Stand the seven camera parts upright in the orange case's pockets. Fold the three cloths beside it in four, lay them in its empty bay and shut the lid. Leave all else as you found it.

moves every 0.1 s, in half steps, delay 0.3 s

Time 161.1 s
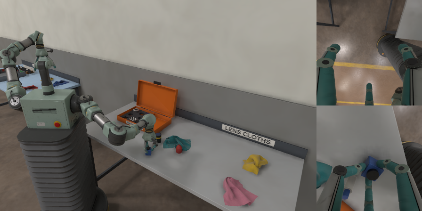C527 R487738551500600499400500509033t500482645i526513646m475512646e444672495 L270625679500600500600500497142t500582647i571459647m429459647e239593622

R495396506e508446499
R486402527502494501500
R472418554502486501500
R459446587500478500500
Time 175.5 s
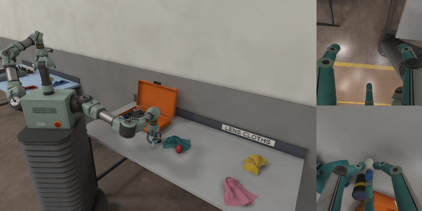C527 R494732569500600500421500562021t500481646i516509647m485508646e457669509 L270625679500600500600500497142t500582647i571459647m429459647e239593622

R483416543
R473442578
R465468608e547494576
R460486627e552504592
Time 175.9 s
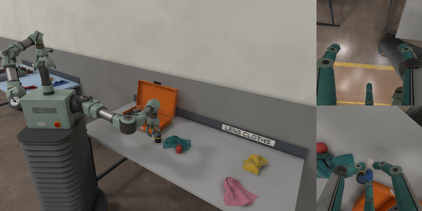C527 R493717571500600500421500562021t500481646i516509647m485508646e459662510 L270625679500600500600500497142t500582647i571459647m429459647e239593622

R455492636e551508602
R453494639e550504617
R453494639
R454494637
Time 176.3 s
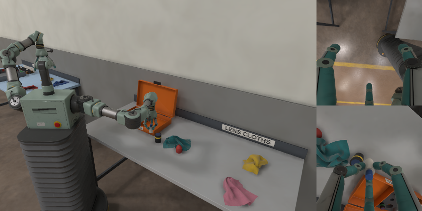C527 R488714590500600500421500562021t500481646i516509647m485508646e466661523 L270625679500600500600500497142t500582647i571459647m429459647e239593622

R454494637
R453496639
R454496640503500500500
R454496640
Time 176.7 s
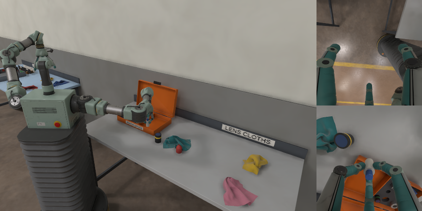C527 R481713611500600499421500562021t500481646i516509647m485508646e473660542 L270625679500600500600500497142t500582647i571459647m429459647e239593621

R453494639
R453494639
R453496639
R453496639e474474645
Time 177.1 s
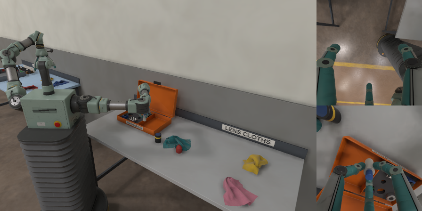C527 R475713631500600500421500562021t500481646i516509647m485508646e475657558 L270625679500600500600500497142t500582647i571459647m429459647e239593621

R454496635
R459498621
R463504604
R473514576
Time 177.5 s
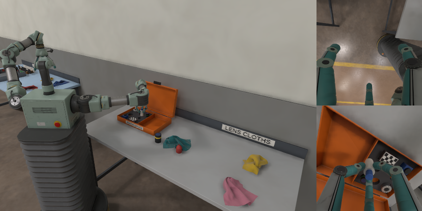C527 R468713656500600500421500561021t500481646i516509647m485508646e472652585 L270625679500600500600500497142t500582647i571459647m429459647e239593621

R480524551
R488532528
R493538515
R495542506
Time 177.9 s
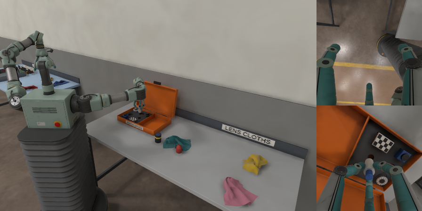C527 R463715670500600500421500561021t500481646i516509647m485508646e467652599 L270625679500600500600500497142t500582647i571459647m429459647e239593621

R497542500
R498538499
R498532499
R498520499
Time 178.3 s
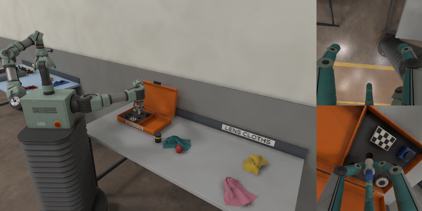C527 R462722672500600500421500561021t500481646i516509647m485508646e466654601 L270625679500600500600500497142t500582647i571459647m429459647e239593621

hold
hold
hold
hold
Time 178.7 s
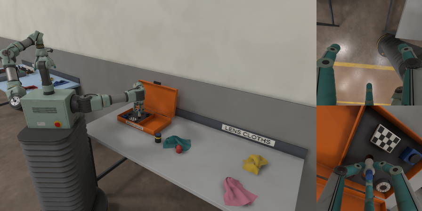C527 R462727672500600500421500561021t500481646i516509647m485508646e466656602 L270625679500600500600500497142t500582647i571459647m429459647e239593621

R497500495
R497502495t500510495i485494492
R498504493
R498506493
R497510495499498502500
R497514495
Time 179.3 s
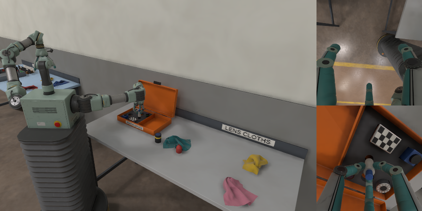C527 R462727672500600501421500561021t500481646i516509646m485509646e466657602 L270625679500600500600500497142t500582647i571459647m429459647e239593621

R497516498
R497516498500500500500i487493493m514494493
R498516499
R498518499
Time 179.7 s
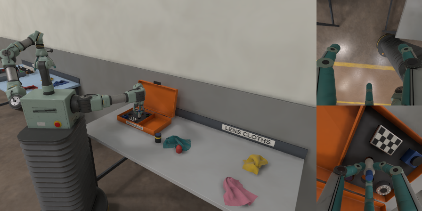C527 R462729671500600500421500561020t500481646i515510646m484508646e466657601 L270625679500600500600500497142t500582647i571459647m429459647e239593621

R500518497
R497518498
R497516498
R497514498
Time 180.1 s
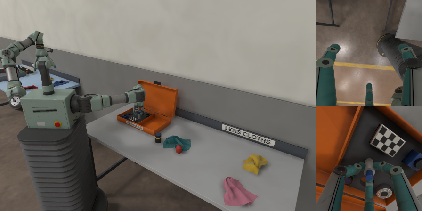C527 R462732671499600500421500561021t500482646i516510646m485509646e466659602 L270625679500600500600500497142t500582647i571459647m429459647e239593621

hold
hold
R498500499
hold
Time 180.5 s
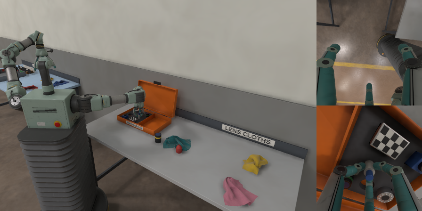C527 R462736671500600500421500561021t500482646i516510646m485509646e466660602 L270625679500600500600500497142t500582647i571459647m429459647e239593621

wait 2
Rt500507497i490494495m511495495
Rt500502499i496498499m504498499
Rt500499500i501500500m499500500
Rt500498500i502501500m498501500
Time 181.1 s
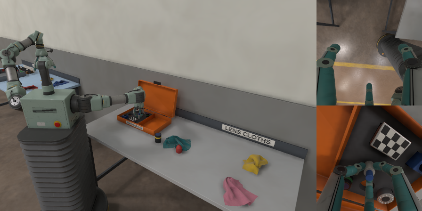C527 R462736671500600500421500561021t500482646i516509646m485509646e466660602 L270625679500600500600500497142t500582647i571459647m429459647e239593621

Rt500497500i502502500m497502500
Rt500496500i503502500m496502500
Rt500492500i507504500m492505500
Rt500494501
Rm495503500
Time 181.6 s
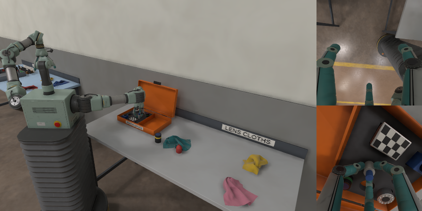C527 R462736671500600500421500561025t500479646i518510647m483510647e466660602 L270625679500600500600500497142t500582647i571459647m429459647e239593621

hold
Rt500499500
hold
hold
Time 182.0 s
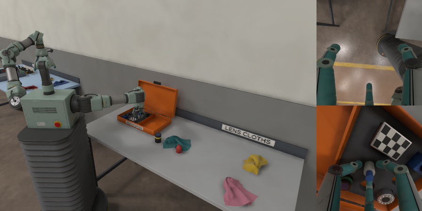C527 R462737671500600500421500561041t500472647i525514647m475515647e466660602 L270625679500600500600500497142t500582647i571459647m429459647e239593621

R497486498
R497474498
R497452498
R498434496
R499418494
R502414488t500496500i504502500m496502500
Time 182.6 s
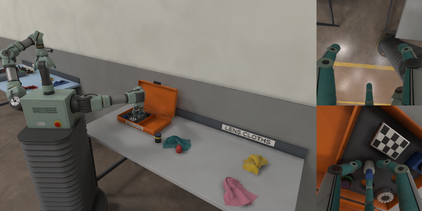C527 R462735671500600500421500561042t500471647i525514647m475515647e466660602 L270625679500600500600500497142t500582647i571459647m429459647e239593621

R512422469t500489500i510506500m491505500
R525438443i509505500m491505500
R539460413
R550478389
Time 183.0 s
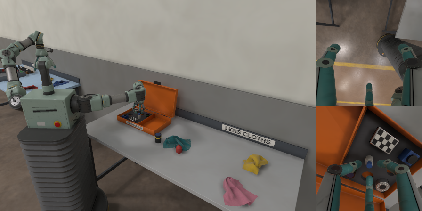C527 R463722670500600500421500561050t500467647i528516647m472516647e467655599 L270625679500600500600500497142t500582647i571459647m429459647e239593621

R557488377
R560492371
R561494369
R559494368
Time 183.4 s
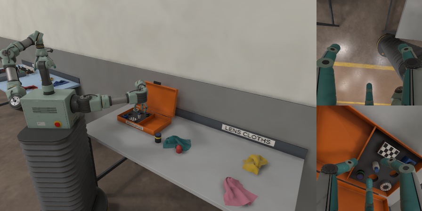C527 R470717655500600500421500561064t500460647i534520647m466520647e473654584 L270625679500600500600500497142t500582647i571459647m429459647e239593621

R559496368
R559494368e496522384
R559496368498502499500
R561496367
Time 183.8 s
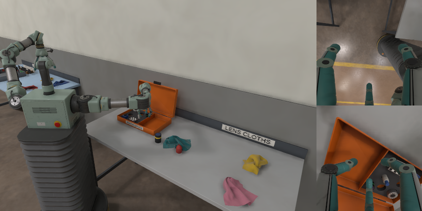C527 R480717635500600501421499561064t500460647i534520647m465520647e475656564 L270625679500600500600500497142t500582647i571459647m429459647e239593621

R559496368
R559494368e479514401
R560494371
R557496377
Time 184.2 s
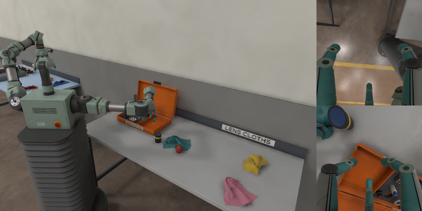C527 R490716615500600500421500562064t500460647i535520647m465520647e474659546 L270625679500600500600500497142t500582647i571459647m429459647e239593621

R549502391
R541510410
R527524437
R514538463e492516484
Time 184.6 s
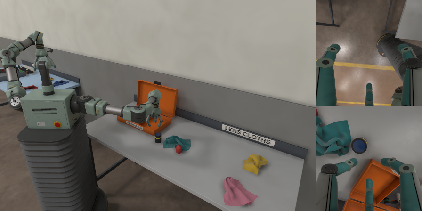C527 R498716598500600500421500562064t500460647i535520647m465520647e471660535 L270625679500600500600500497142t500582647i571459647m429459647e239593621

R507542482e495524493
R502536491e497522498
R498522496e500512503
hold
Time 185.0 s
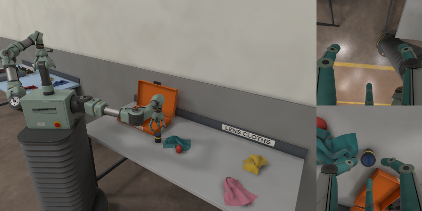C527 R503721588500600500421500562064t500460647i535520647m465520647e468662527 L270625679500600500600500497142t500582647i571459647m429459647e239593622

R497502498
hold
hold
hold
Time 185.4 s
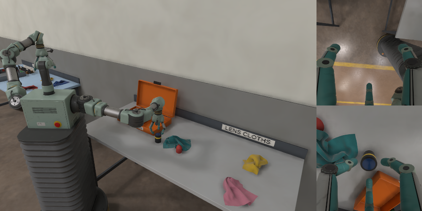C527 R503725588500600500421500562064t500460647i535520647m465520647e468663527 L270625679500600500600500497142t500582647i571459647m429459647e239593622

R500502500
R500510500
R500520500
R500528500
R500532500
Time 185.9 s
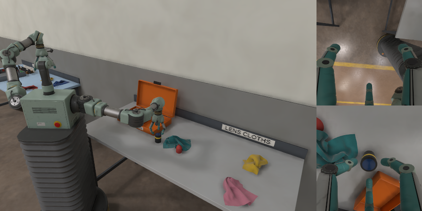C527 R503725588500600500421500562064t500460647i535520647m465520647e468664527 L270625679500600500600500497142t500582647i571459647m429459647e239593621

R500534500
R500530497
R500522497
R498512499
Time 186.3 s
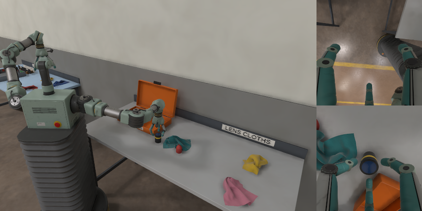C527 R503730588500600500421500562064t500460647i535520647m465520647e468665527 L270625679500600500600500497142t500582647i571459647m429459647e239593621

hold
hold
Rt500504500i496498500m504498500
Rt500505500m505497500
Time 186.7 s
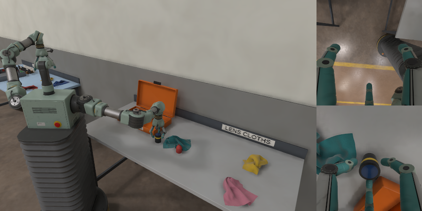C527 R503734588500600500421500562064t500460647i535520647m465520647e468666528 L270625679500600500600500497142t500582647i571459647m429459647e239593621

Rt500505500i496498500
Rt500505500i496498500m505497500
Rt500505500i496497500m505497500
Rt500505500i496497500m505497500
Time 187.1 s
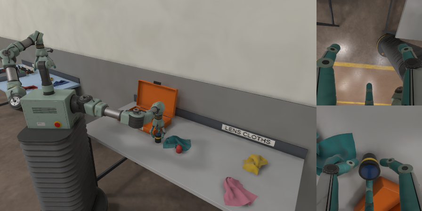C527 R503734588500600500421500562055t500465647i531518647m469518647e468666528 L270625679500600500600500497142t500582647i571459647m429459647e239593621

Rt500505500i496497500m505497500
Rt500501499i498499499m502499499
Rt500507497i490495496m510494496
Rt500514495i482490493m518490492
Rt500518493i477487490m523487489
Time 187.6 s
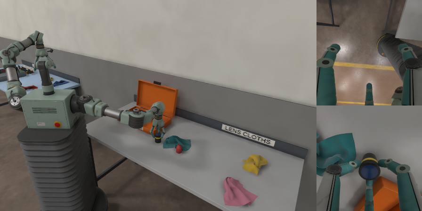C527 R503734588500600500421500562044t500470646i527515646m475515646e468666528 L270625679500600500600500497142t500582647i571459647m429459647e239593622

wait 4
R497494498
hold
hold
hold
R498484499
R498472499
R498448499
R497426498e501480498
R497404498
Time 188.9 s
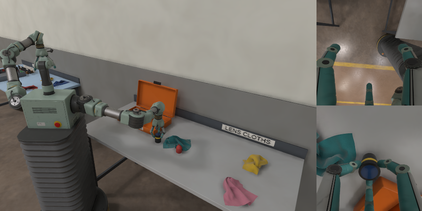C527 R503733588500600500421500562044t500470646i527515646m475515646e468666528 L270625679500600500600500497142t500582647i571459647m429459647e239593621

R494394501
R491396518
R481408543
R469434577500498500500
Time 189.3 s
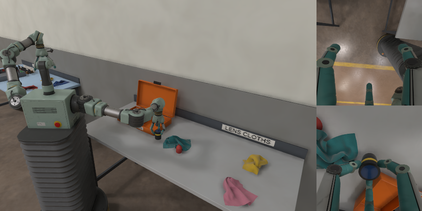C527 R503723588500600500421500562044t500470646i527515646m475515646e468662527 L270625679500600500600500497142t500582647i571459647m429459647e239593621

R459462606e526492582
R453482626e528500599
R449490634
R447492637
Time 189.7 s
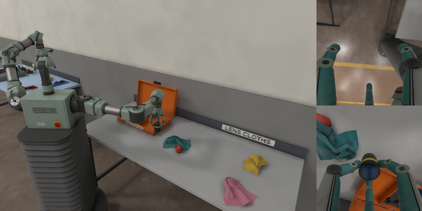C527 R500710596500600500421500561044t500470646i527515646m475515646e471657534 L270625679500600500600500497142t500582647i571459647m429459647e239593622

R447492637
R446494638
R446494638
R447494640
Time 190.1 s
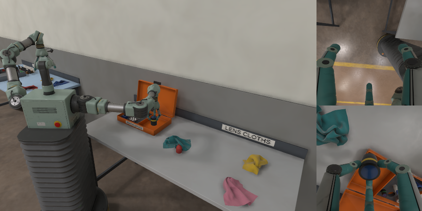C527 R493709617500600500421500561044t500470646i527515646m475515646e475656551 L271625679500600500600500497142t500582647i571459647m429459647e239593621

R447494640
R446494638
R446494638e471488638
R447494637e461486638
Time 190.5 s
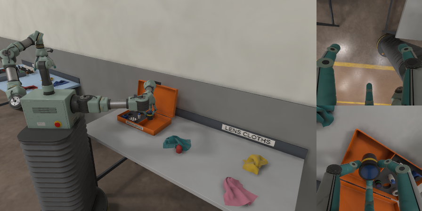C527 R485709638500600499421500561044t500470646i527515646m475515646e475655572 L270625679500600500600500497142t500582647i571459647m429459647e239593621

R447494637
R447494637
R447492637
R450494627
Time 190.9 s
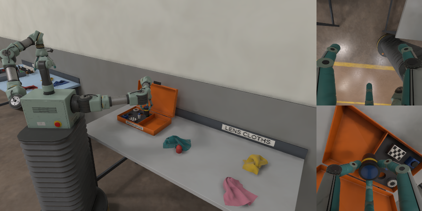C527 R478709660500600500421500561044t500470646i527515646m475515646e470653593 L270625679500600500600500497142t500582647i571459647m429459647e239593621

R454496612
R464508584503500500500
R476522555
R486536527
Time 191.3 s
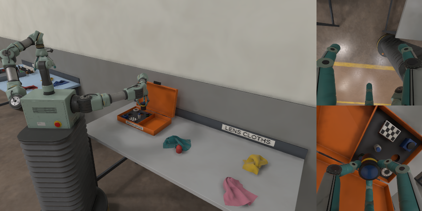C527 R471708679500600499421500561044t500470646i527515646m475515646e462652609 L270625679500600500600500497142t500582647i571459647m429459647e239593621

R494546511
R496550502
R498550499
R497544498
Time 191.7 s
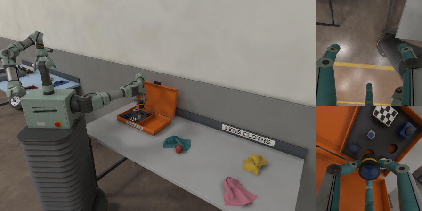C527 R466713691500600500421500561044t500470646i527515646m475515646e454654621 L270625679500600500600500497142t500582647i571459647m429459647e239593621

R497534498
R497522498
hold
hold
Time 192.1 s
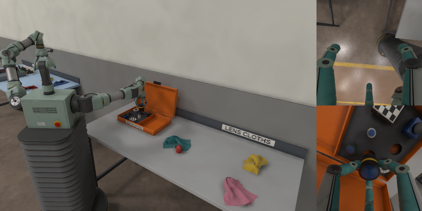C527 R466720691500600500421500561044t500470646i527515646m475515646e454658621 L271625679500600500600500497142t500582647i571459647m429459647e239593621

hold
hold
hold
hold
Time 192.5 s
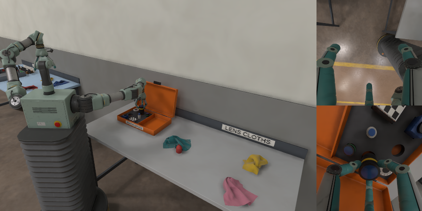C527 R466724691500600501421500561044t500470646i527515646m475515646e454660621 L270625679500600500600500497142t500582647i571459647m429459647e239593621

R497494495
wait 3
R498498496
R500500497
R500504497
R501506498498502499500
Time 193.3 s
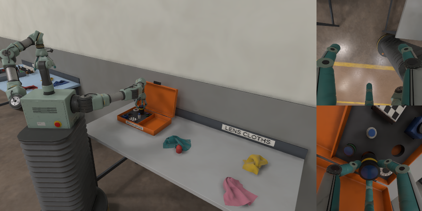C527 R466723691500600501421500561044t500470646i527515646m475515646e454660621 L270625679500600500600500497142t500582647i571459647m429459647e239593621

R500510497
R500512497
R497514498500500500500
R497514498
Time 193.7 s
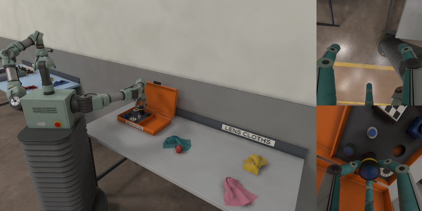C527 R467725691500600500421500561044t500470646i527515646m475515646e453660622 L270625679500600500600500497142t500582647i571459647m429459647e239593621

R497516498
R497516498
R497514498
R497514498
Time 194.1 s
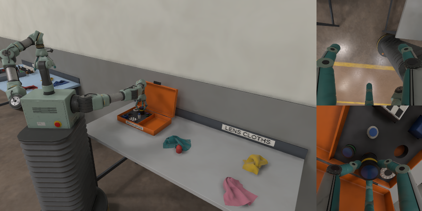C527 R467728691500600500421500562044t500470646i527515646m475515646e453662622 L270625679500600500600500497142t500582647i571459647m429459647e239593621

R498514496
R498512496
R498508496
hold
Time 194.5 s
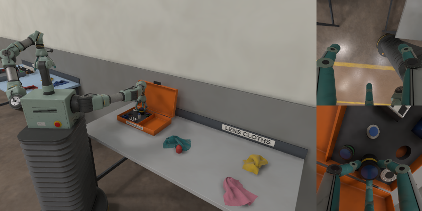C527 R467731691500600500421500562044t500470646i527515646m475515646e452663622 L270625679500600500600500497142t500582647i571459647m429459647e239593621

R495498496
hold
hold
hold
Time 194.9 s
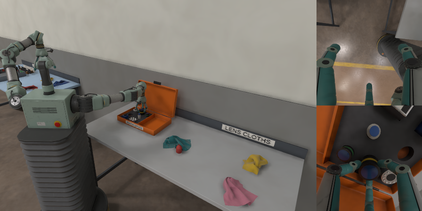C527 R467733691500600500421500562044t500470646i527515646m475515646e452665622 L270625679500600500600500497142t500582647i571459647m429459647e239593621

Rt500508497i489494496m512493495
Rt500501500i500500501m501500500
Rt500499500i501501500m499501500
Rt500498500i502501500m498502500
Rt500497500i503502500m497502500
Rt500496500i503502500m497502500
hold
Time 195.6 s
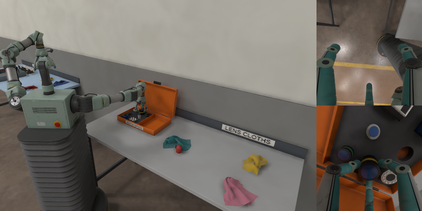C527 R467733691500600500421500562048t500468646i528516646m472516647e452665622 L270625679500600500600500497142t500582647i571459647m429459647e239593621

Ri502501500m497502500
Rt500499500m498501500
hold
Rt500499500
hold
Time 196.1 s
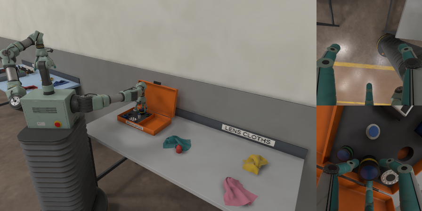C527 R467733691500600500421500562057t500464646i531518647m468518647e452665622 L270625679500600500600500497142t500582647i571459647m429459647e239593621

hold
R498488496
R498476496
R498454496
R498434496
R499418492
R501414483
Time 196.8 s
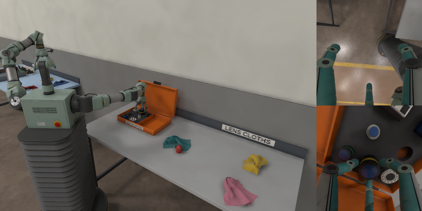C527 R467730691500600500421500562057t500463646i531518647m468518647e453663622 L270625679500600500600500497142t500582647i571459647m429459647e239593621

R515428458500506500500
R531446430500514500500
R547468402500520500500
R557482384500524500500
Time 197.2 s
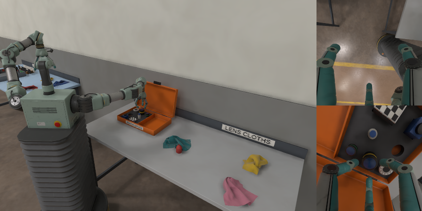C527 R468719689500600500422500562057t500463646i532518647m468518647e455657619 L270625679500600500600500497142t500582647i571459647m429459647e239593621

R563490373500526500500
R562494371500526500500
R564494369500526500500
R562494371499526502500
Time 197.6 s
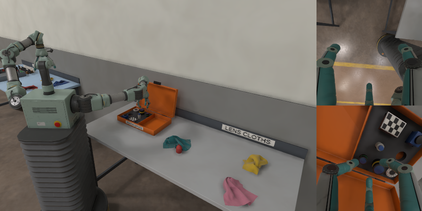C527 R476715674500600500429500571057t500463646i532518647m468518647e466655603 L270625679500600500600500497142t500582647i571459647m429459647e239593621

R564494369499526502500
R564494369499526502500
R564494369500526500500
R564494369500526500500
